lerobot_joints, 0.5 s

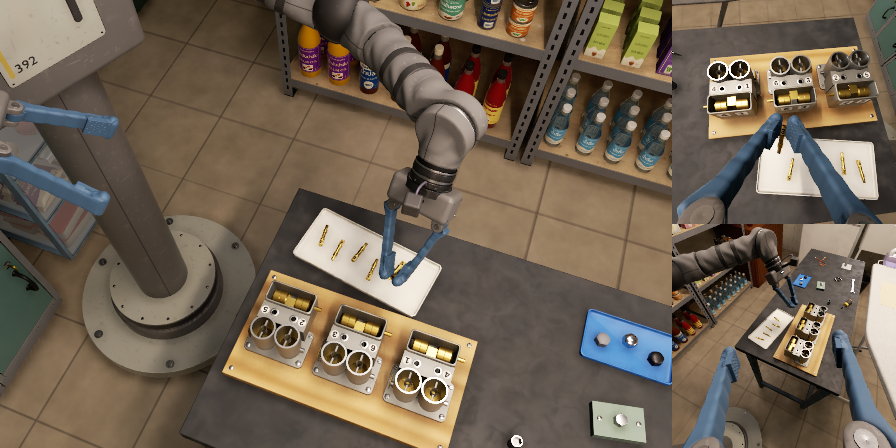R joints 74 54 -38 144 -128 91 0, 425 -88 1215, 57 62 -54, 80 -57 19, 124. L joints 67 29 -51 61 -122 95 -87, 711 164 961, 17 -56 -81, -98 -19 -8, 6. Camera 962 -204 1855, -36 35 -86, 70 72 0
{"right_j1.pos": 73.7, "right_j2.pos": 53.7, "right_j3.pos": -38.5, "right_j4.pos": 143.8, "right_j5.pos": -128.0, "right_j6.pos": 90.7, "right_j7.pos": -0.3, "right_grip.pos": 100, "left_j1.pos": 67.4, "left_j2.pos": 29.3, "left_j3.pos": -51.2, "left_j4.pos": 61.2, "left_j5.pos": -121.8, "left_j6.pos": 95.1, "left_j7.pos": -87.2, "left_grip.pos": 5}

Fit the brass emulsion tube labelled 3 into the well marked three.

{"right_j1.pos": 73.8, "right_j2.pos": 53.7, "right_j3.pos": -38.5, "right_j4.pos": 143.8, "right_j5.pos": -128.0, "right_j6.pos": 90.8, "right_j7.pos": -0.2, "right_grip.pos": 100, "left_j1.pos": 51.8, "left_j2.pos": 28.0, "left_j3.pos": -34.2, "left_j4.pos": 69.0, "left_j5.pos": -109.2, "left_j6.pos": 79.3, "left_j7.pos": -83.2, "left_grip.pos": 6}
